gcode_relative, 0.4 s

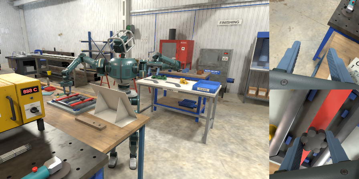R 135 -558 98, 0 0 -100, -22 98 0, 42. L 535 291 396, 83 -17 -53, -19 -98 2, 49. Base. Camera 1697 238 619, -96 -6 -28, -7 100 2

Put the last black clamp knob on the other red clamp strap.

T1 G91 G1 X-0.3 Y0.5 Z-0.2 A-0.4 B0.1 C-8.5 S32.3
